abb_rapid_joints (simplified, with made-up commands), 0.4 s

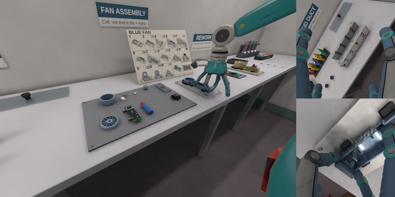R joints 33 97 -61 100 -85 62 -72, 327 -564 23, -6 -1 -100, -11 -99 1, 29, tips 0 -19 121, 75 0 122, 0 23 122, -75 0 122. L joints 11 65 62 144 -70 105 -65, 267 374 368, 69 -37 -62, -46 -89 1, 126, tips 0 73 123, 73 0 123, 0 -73 123, -73 0 123. Torso joints 437. Base. Head -38 32. Camera 146 -54 247, 67 -53 -52, -62 -79 0
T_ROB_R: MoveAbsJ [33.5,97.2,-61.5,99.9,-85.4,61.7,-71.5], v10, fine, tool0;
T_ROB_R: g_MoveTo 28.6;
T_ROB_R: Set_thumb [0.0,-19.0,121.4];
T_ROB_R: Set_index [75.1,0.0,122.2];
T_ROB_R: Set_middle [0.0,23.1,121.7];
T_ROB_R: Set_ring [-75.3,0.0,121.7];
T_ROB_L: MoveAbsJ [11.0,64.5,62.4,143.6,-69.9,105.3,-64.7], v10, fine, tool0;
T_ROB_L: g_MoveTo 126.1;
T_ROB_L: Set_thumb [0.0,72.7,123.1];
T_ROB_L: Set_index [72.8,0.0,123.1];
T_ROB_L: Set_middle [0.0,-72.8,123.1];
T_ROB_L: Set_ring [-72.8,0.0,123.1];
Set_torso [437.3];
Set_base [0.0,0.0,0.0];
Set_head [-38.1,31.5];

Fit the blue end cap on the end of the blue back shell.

T_ROB_R: MoveAbsJ [33.1,96.4,-61.8,99.4,-85.7,61.2,-71.6], v20, fine, tool0;
T_ROB_R: g_MoveTo 11.2;
T_ROB_R: Set_thumb [0.0,9.7,100.7];
T_ROB_R: Set_index [75.0,0.0,122.3];
T_ROB_R: Set_middle [0.0,-19.0,88.6];
T_ROB_R: Set_ring [-76.1,0.0,121.2];
T_ROB_L: MoveAbsJ [11.1,64.7,62.4,143.6,-69.8,105.2,-64.5], v10, fine, tool0;
Set_base [-0.1,0.0,0.0];
